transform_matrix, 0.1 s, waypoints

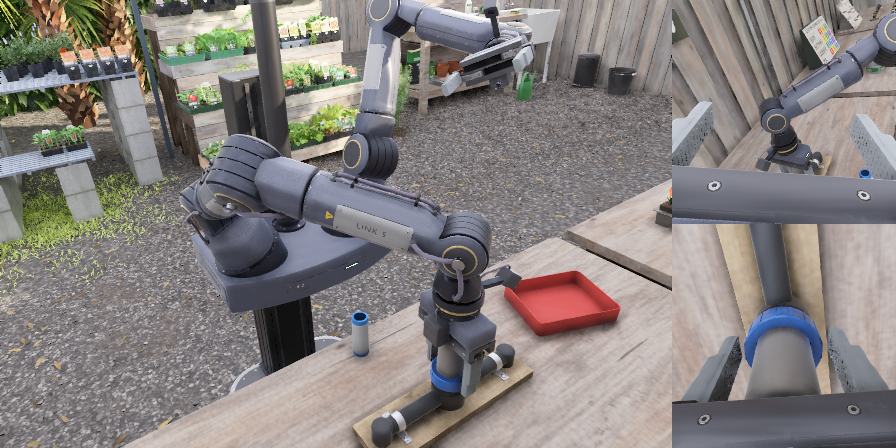R 596 -33 78, 0 0 -100, 100 -8 0, 69. L 403 187 448, 47 -88 -7, -82 -42 -38, 110. Base. Camera 939 -419 622, -75 44 -49, 53 85 -5
right matrix: 0.076 0.997 0.003 0.596 0.997 -0.076 -0.001 -0.033 -0.001 0.003 -1.000 0.078; gripper: 0.069
left matrix: -0.308 -0.824 0.475 0.403 -0.240 -0.416 -0.877 0.187 0.921 -0.384 -0.070 0.448; gripper: 0.110
base: 0.000 0.000 0.000

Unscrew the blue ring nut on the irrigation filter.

right matrix: 0.075 0.997 -0.001 0.596 0.997 -0.075 -0.002 -0.034 -0.002 -0.001 -1.000 0.078; gripper: 0.042
left matrix: -0.309 -0.824 0.475 0.403 -0.240 -0.416 -0.877 0.187 0.920 -0.385 -0.070 0.448
